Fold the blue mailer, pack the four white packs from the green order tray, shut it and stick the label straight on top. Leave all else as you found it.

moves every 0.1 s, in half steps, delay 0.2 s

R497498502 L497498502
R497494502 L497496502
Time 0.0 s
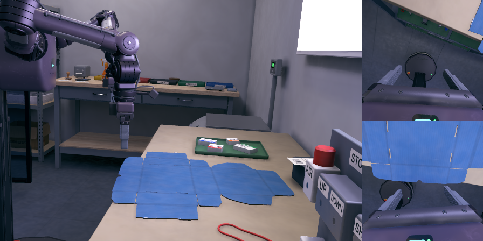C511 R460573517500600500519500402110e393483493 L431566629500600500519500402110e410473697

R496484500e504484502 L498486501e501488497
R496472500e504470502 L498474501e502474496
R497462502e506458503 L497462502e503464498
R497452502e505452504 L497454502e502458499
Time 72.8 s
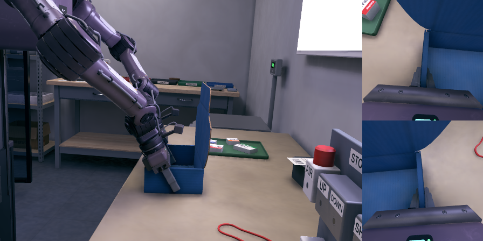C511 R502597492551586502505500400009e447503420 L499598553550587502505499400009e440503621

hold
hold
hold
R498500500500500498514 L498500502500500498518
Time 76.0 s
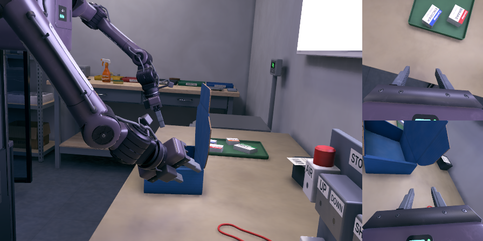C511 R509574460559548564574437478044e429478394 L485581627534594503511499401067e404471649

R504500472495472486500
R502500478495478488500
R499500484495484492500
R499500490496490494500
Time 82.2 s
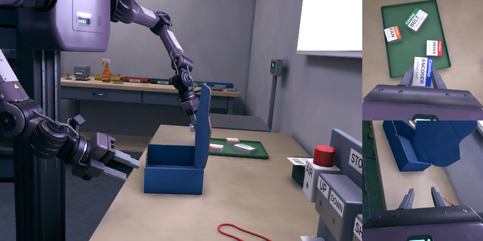C511 R473575461577545546560426472044e378480450 L522582617541590487468501405044e474472685

L436486417497486488500
L443484412499486494500e532568453
L449484407500488496500e530582440
L458482402498488496500e511602432
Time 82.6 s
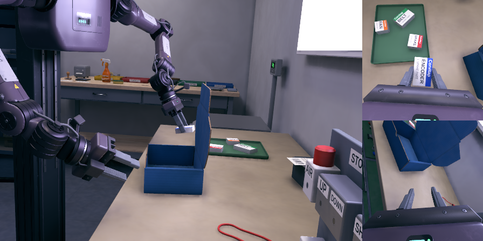C511 R474575461577545546561426471044e378480450 L507580599551586489478501402044e475481682

L459482404498486496500e482624425
L460480406500486496500e459628418
L458482407500486496500
L458482407498486496500
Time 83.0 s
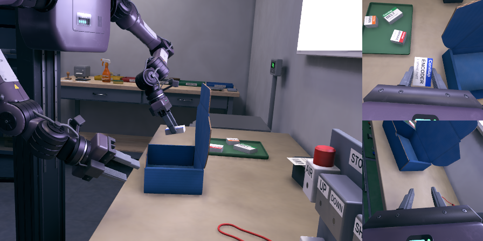C511 R474575461577545546561426471044e378480450 L498575577554584493487500401044e478503667

L461482403498486496500
L467484401499488498500
L479496400499490503500
L492512403498490510500
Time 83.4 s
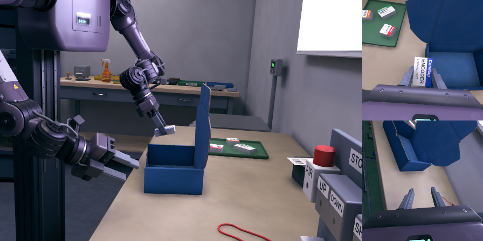C511 R473575461577545546560426471044e378479450 L489572555556583500499500400044e470523646

L503522420497492517500
L513524441497498519500
L512516473497500512500
L505506496
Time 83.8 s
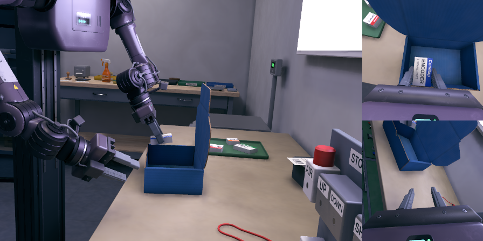C511 R473575461577545546560426471044e378479450 L489575535548587503506501400044e465530624

hold
L500498504500500500500
hold
L499504503
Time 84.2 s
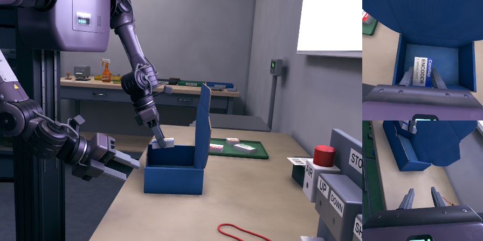C511 R473575461577545546560426472044e378479450 L490576533545589502505500400044e463531620

L499532507501500506500
L500560511500500511500
L499578507498502514500
L500582504498502514500
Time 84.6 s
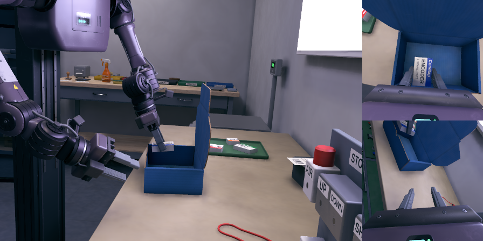C511 R473575461577545546560426471044e378479450 L490582533542591503506501400044e463531620

L499564503498500510500
L498540501498500505516
L497522503
L499508503500500500500
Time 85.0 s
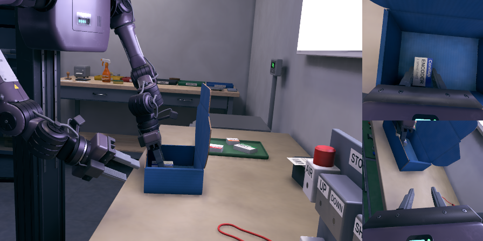C511 R474575461577545546561426471044e378479450 L490597534534594502505500400044e463531620

L499502503
hold
hold
hold
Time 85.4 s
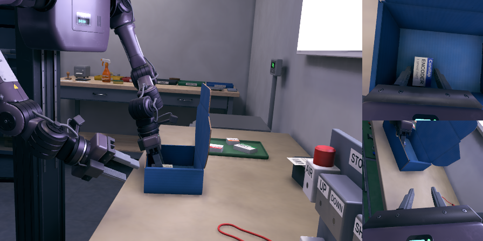C511 R473575461577545546560426471044e378479450 L490600534534594502505500400060e463531620

hold
hold
hold
L500498504
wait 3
L499470503500500496500
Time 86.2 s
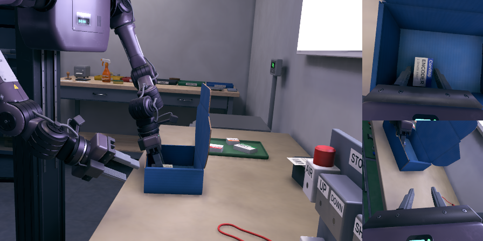C511 R473575461577545546560426471044e378479450 L490599534534594502505500400060e463531620

L499440503500500491500
L499418503501500487500
L499406507500502485518
L503414527501508487500e498502521
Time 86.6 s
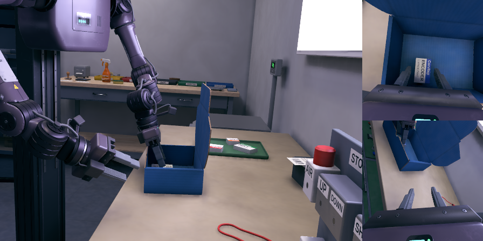C511 R473575461577545546560426471044e378479450 L490591534538592502505500400060e463531621

L509436551500516489500e494502546
L515466577499524494500e497494580
L518492595501530497500
L521504600502534499500
